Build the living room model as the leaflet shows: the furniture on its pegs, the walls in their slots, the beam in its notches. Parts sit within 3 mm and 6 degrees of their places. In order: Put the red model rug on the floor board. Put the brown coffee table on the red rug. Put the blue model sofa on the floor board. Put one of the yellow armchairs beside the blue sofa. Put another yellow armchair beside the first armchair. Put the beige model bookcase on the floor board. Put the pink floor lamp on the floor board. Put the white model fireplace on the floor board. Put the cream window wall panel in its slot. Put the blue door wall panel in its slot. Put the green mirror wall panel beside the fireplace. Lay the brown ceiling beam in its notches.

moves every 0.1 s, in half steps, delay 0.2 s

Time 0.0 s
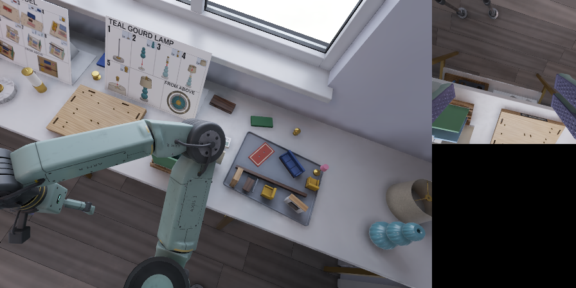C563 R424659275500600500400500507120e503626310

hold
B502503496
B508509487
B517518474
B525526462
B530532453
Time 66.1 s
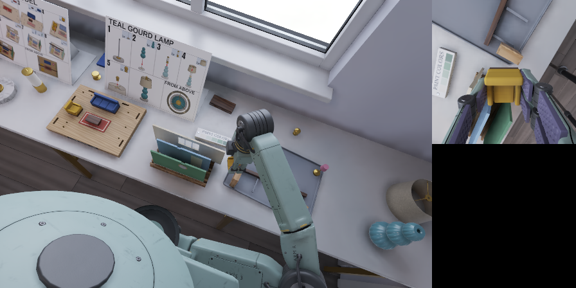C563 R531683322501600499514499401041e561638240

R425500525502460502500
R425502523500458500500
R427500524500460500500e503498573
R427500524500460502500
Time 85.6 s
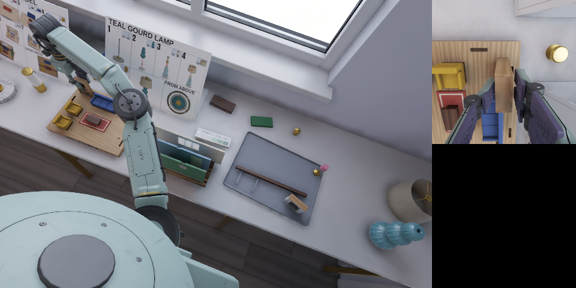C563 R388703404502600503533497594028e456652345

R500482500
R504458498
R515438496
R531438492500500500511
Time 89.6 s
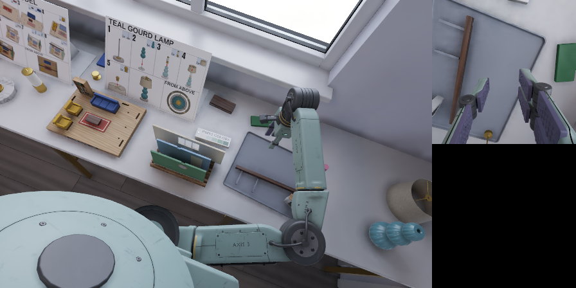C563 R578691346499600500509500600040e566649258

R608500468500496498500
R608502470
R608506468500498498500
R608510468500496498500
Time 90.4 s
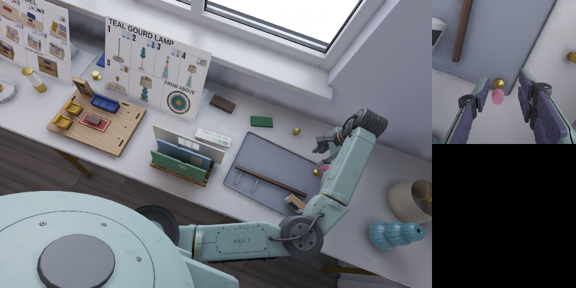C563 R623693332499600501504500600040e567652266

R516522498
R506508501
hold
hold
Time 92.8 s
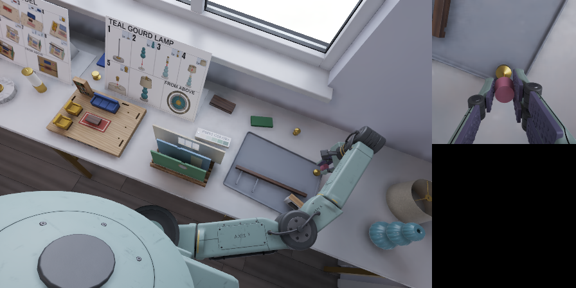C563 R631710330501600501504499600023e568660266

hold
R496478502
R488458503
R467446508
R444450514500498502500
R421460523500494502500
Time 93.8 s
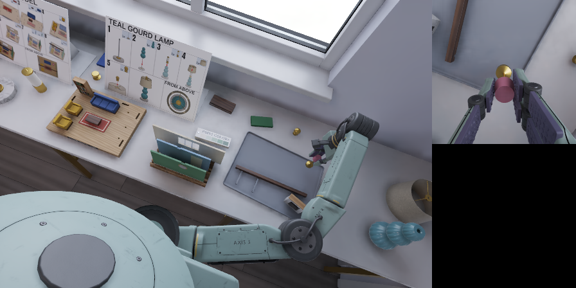C563 R612697336501600501499499600023e567653258

R390496529500490502500
R388500531500488502500
R388500531500486502500
R388500531500486502500
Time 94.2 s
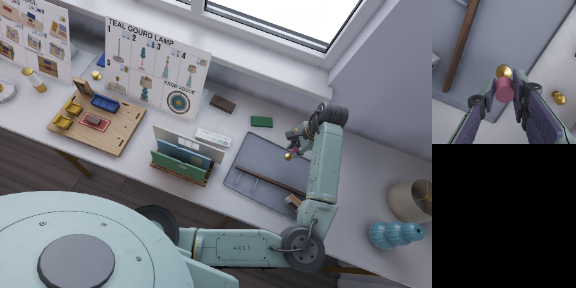C563 R589696342501600500492500600023e567651255

R388500531500486504500
R388500531500486502500
R388500531500486502500
R388500531500486502500
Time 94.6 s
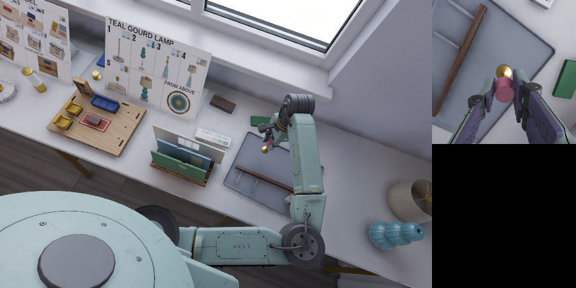C563 R567696348501600500482500598023e567650259

R390500531500486502500
R390500531500486502500
R388500531500484502500
R388500529500484502500
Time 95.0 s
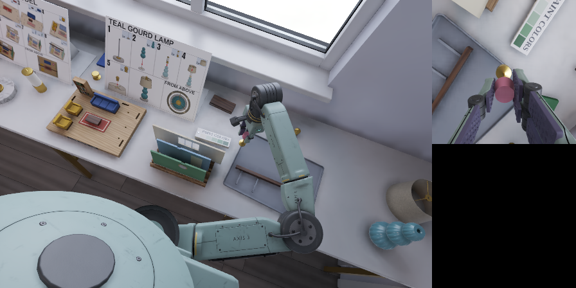C563 R544696354501600500472500596023e566649269

R390500529500486500500
R390500529500486500500
R392500530500486500500
R390500529500486502500
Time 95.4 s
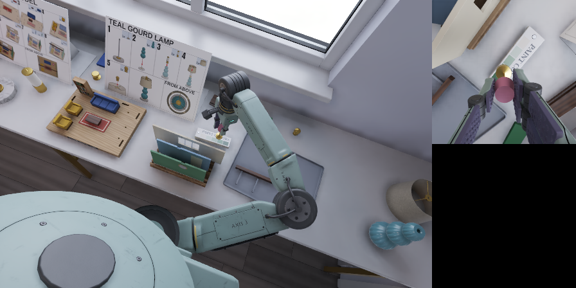C563 R520696360501600500462500593023e562646284

R390500529500486502500
R392500530502486502500
R390500531502486500500
R392500530502486500500
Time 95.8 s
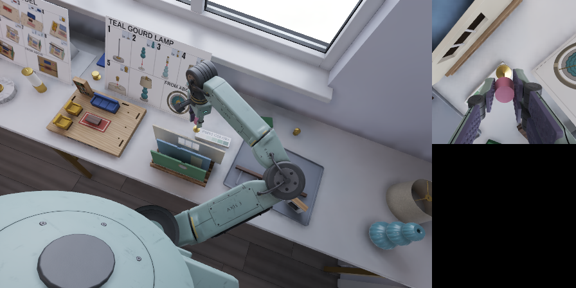C563 R495696367501600500452500588023e555644301

R390500529500488502500
R392500530500488502500
R390500529500488500500
R392500530502488500500
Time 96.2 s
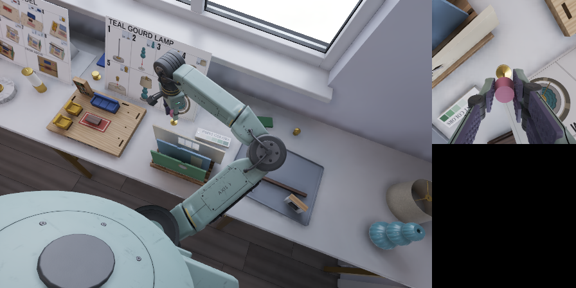C563 R475696373500600500445500584023e542643318

R390502529502490500500
R390502531502490502500
R394504530502492500500
R408506525502494500500
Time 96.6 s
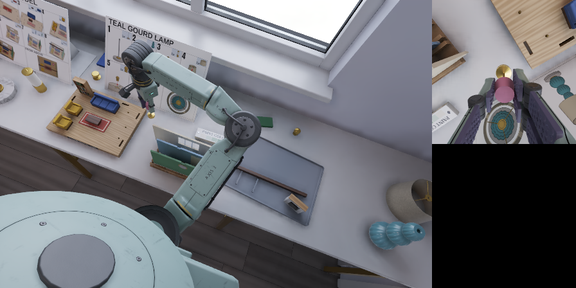C563 R452696379501600500438501579023e525642332

R423510519
R454518513500498502500
R481526506
R498524504
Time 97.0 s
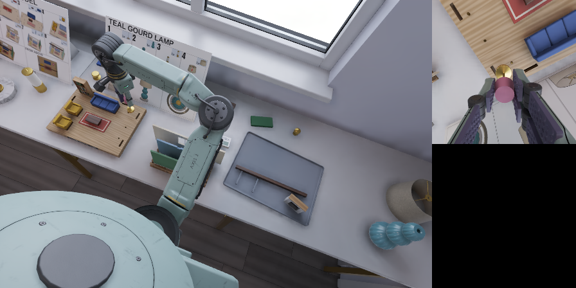C563 R433698384501600500435501576023e511643339

R500514500
hold
hold
R502500500
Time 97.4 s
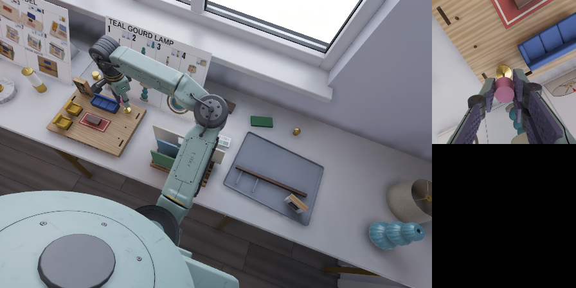C563 R432702384500600500435500576023e511645340

hold
R500500500
hold
R500502500502500500500
R500504502504500502500
R500506502
R500510502
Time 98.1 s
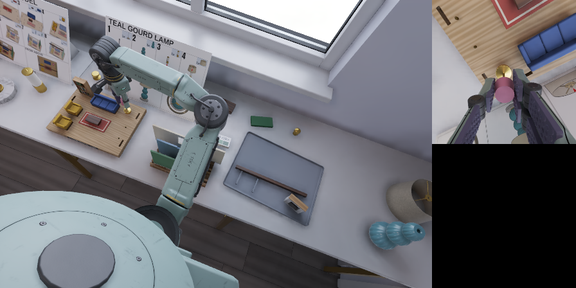C563 R432702384500600501435499576023e512645340

R500512500
R500512500
R500510500
R500510500
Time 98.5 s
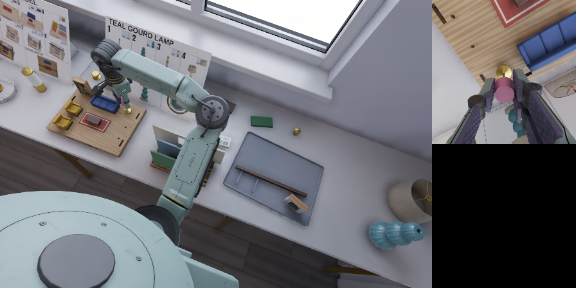C563 R432704385499600501435498576023e512646340

R500508500
hold
hold
R500504500500500500511
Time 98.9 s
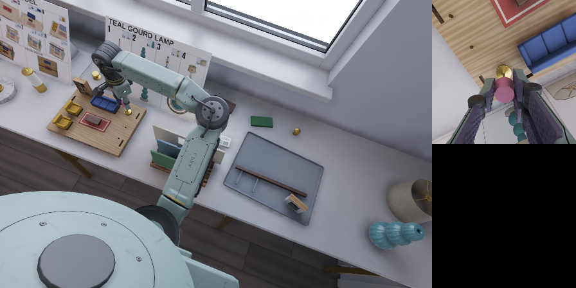C563 R432705384499600502435498576023e512647340

hold
hold
R500502500
hold
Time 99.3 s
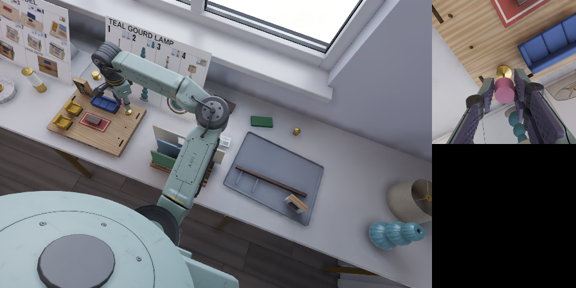C563 R432706385499600502435498576034e512647340

hold
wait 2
R500476500
R502450498
R509434495
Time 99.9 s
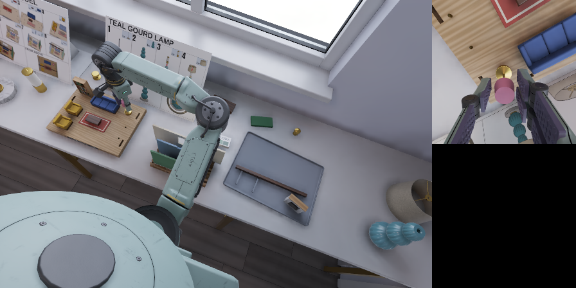C563 R432706384499600502435498576035e512647340

R522436488500500500540
R547444475500500500540
R573456462500500500540
R592468450498498500540
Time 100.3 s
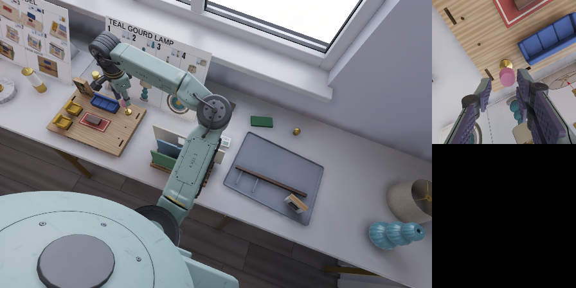C563 R435693383499600502435498576036e516640336

R599478447498498500540
R601486445498498500536
R603492446498498498500
R605498444498496498500
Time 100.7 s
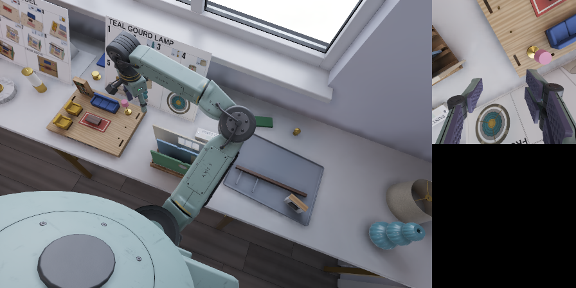C563 R454687373499600502434497575067e534639323

R603500444
R603502444498498500500
R607500444498496500500
R605500446
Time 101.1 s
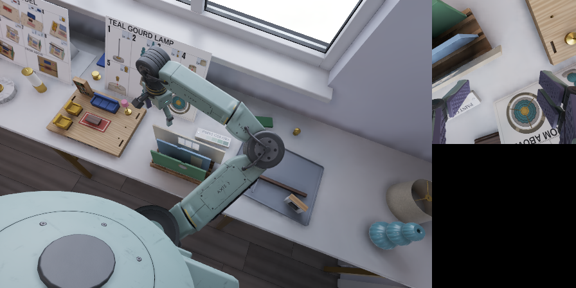C563 R478686360499600502433498574090e551642306

R605502444498496498500e551508391
R603502444e538492386
R605500444498498498500e534502383
R603500446498496500500e524502386
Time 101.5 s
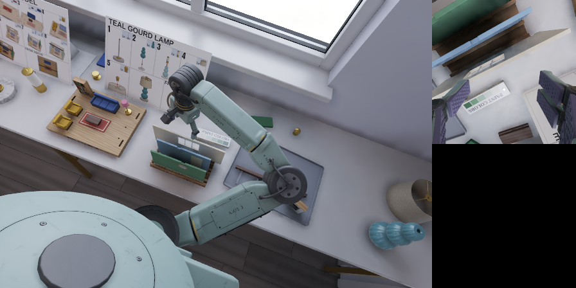C563 R497686350499600502431498572090e562644283

R603502446e514498385
R603500446498496498500e507500388
R603500446e497494389
R603500448498498500500e492496398
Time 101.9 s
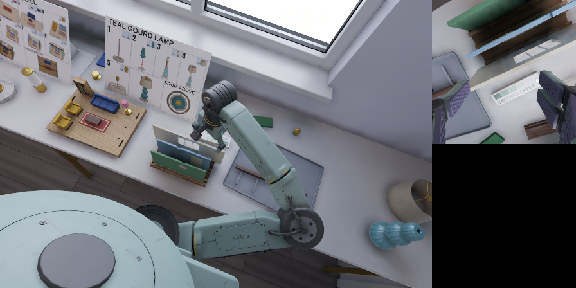C563 R519686338499600501429498571090e565645259

R601500445498498500500e485494404
R605500444500496498500e479492407
R605500444500496498500e479502419
R603500444e478498431
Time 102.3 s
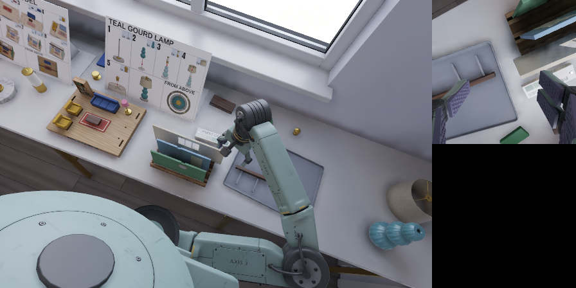C563 R540686327499600501428499569090e563644238

R603502446498498498500e475488439
R605502446498498498500e478492449
R603504446500498498500
R603508446500498498500
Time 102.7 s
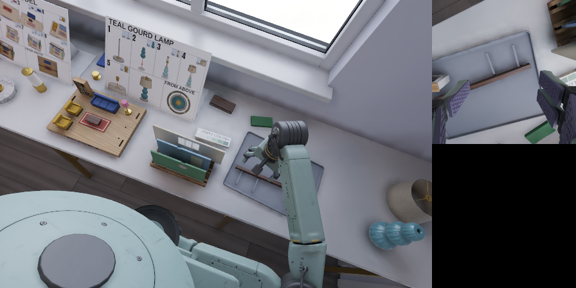C563 R562686315499600501426499567090e558644225

R601514445
R599524447498498498500
R594534453
R579548461498498498500
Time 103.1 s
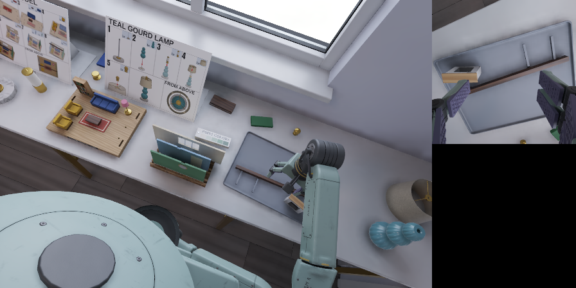C563 R585689302499600501425499566090e557649219

R562558469
R536560482
R517552492500500498500
R506532499
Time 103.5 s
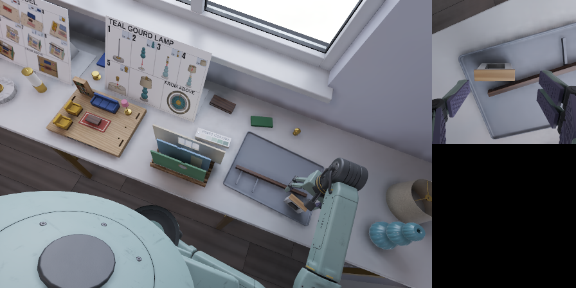C563 R598698296499600500424500565090e557656217

R502512500
hold
hold
R502512504
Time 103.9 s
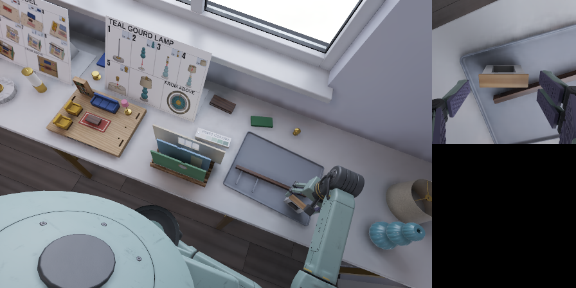C563 R599704295500600500424500565090e557658216

R504524504500498500500
R504532504
R502530502
R500524500
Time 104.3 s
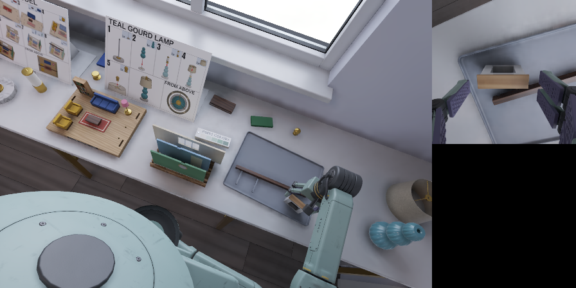C563 R600707296500600500424500565090e558660217

R500516498
R500506500
hold
hold
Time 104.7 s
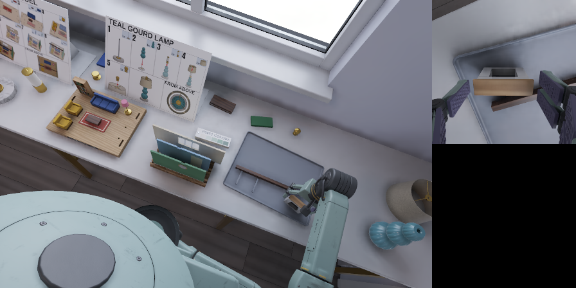C563 R600712296500600500424500565090e558662216

R500500500500500500477
hold
hold
hold
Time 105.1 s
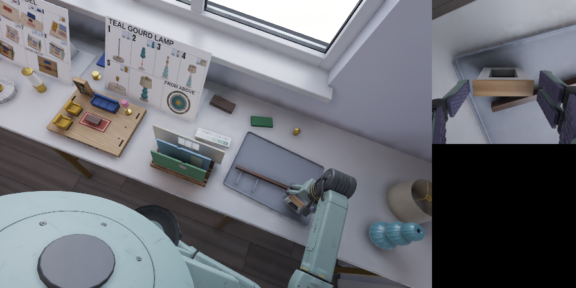C563 R600712296500600500424500565085e558661216

hold
hold
hold
hold
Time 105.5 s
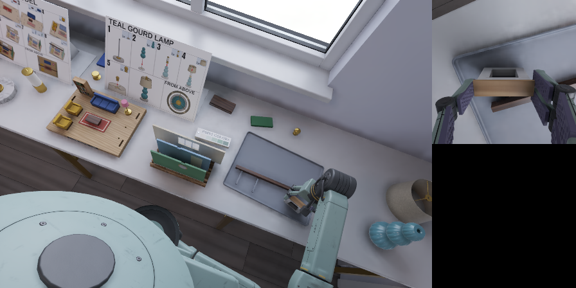C563 R600712296500600500424500565075e558661216

R500500500500500500490
hold
hold
hold
hold
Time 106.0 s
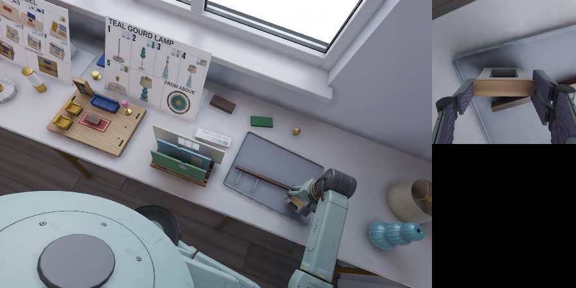C563 R600712296500600500424500565075e558661216

R500476500
R498450502
R490420503
R481406506
R468402512500502500500
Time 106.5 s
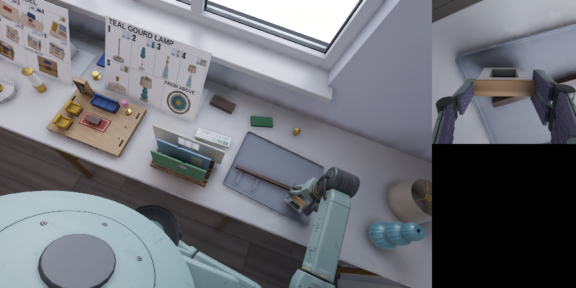C563 R599703296500600500424500565075e557657217

R456412517500504502500
R441424523500508502500
R428436528500512502500
R413448534500514500500e491454511
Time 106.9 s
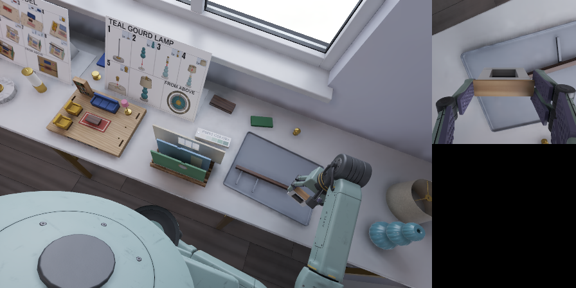C563 R592686298500600500425500566075e556647219

R405460535500516502500e491458511
R397472538500518502500e492460515
R395484540500520502500e494464517
R392492544500522502500e495464524
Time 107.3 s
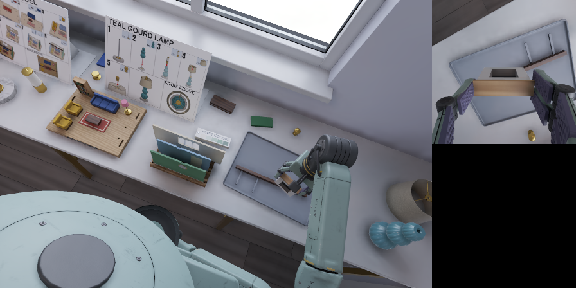C563 R574676305501600500433500574075e554638221

R390498543500524502500e506482533
R388500543500526502500e515494542
R392502542502526502500e522504551
R390500541502526502500e523502561
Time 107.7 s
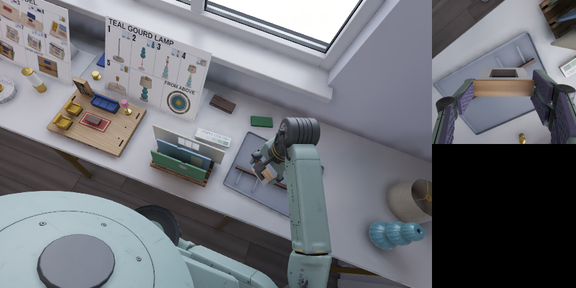C563 R552674314501600500445501584075e555633227

R392502542500526502500e526504574
R392500544500526502500e517490581
R390500543500528502500e514490588
R392500542502528502500e504482589
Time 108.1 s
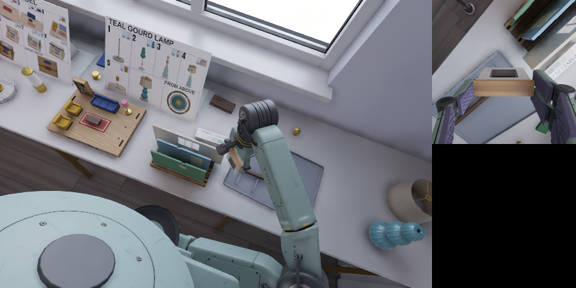C563 R529674323501600500462501593075e559632242

R392502542502528502500e502490599
R392500542500526502500e503502615
R390500543500526502500e495506626
R392500544500528502500e482496621
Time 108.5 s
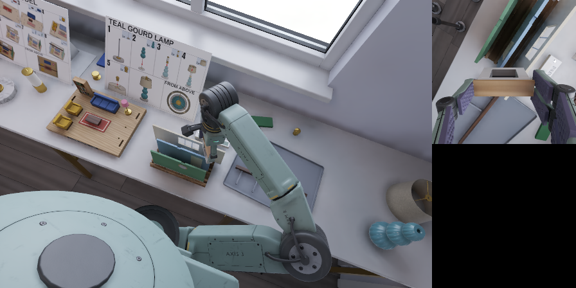C563 R507674331501600500482500598075e559630263

R392500542502528502500e472502622
R390500541502526500500e462510631
R392502544502524500500e453514629
R392502544500524502500e442504616
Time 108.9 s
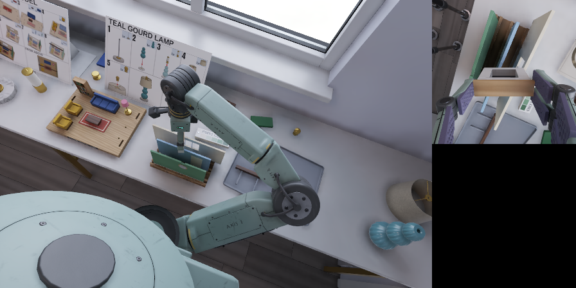C563 R484674340500600500501500600075e554630290

R392502542502524502500e433504605
R393508540502522500500e428504598
R394514542502520500500e422514598
R396524542502518502500e421522589
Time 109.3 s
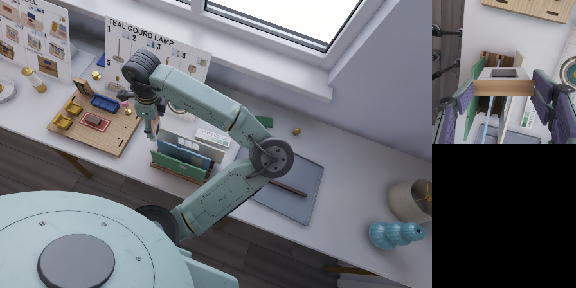C563 R462675349500600500518500598075e540630313

R403536539502516502500e423516571
R415548534502514502500e433512555
R428558530502512500500
R447574524
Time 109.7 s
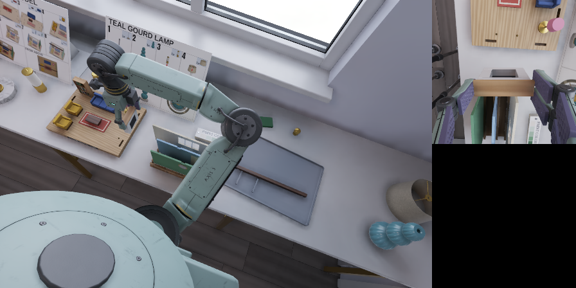C563 R441680357501600500530500595075e523633329

R466582516
R483578508
R494562503
R500538502
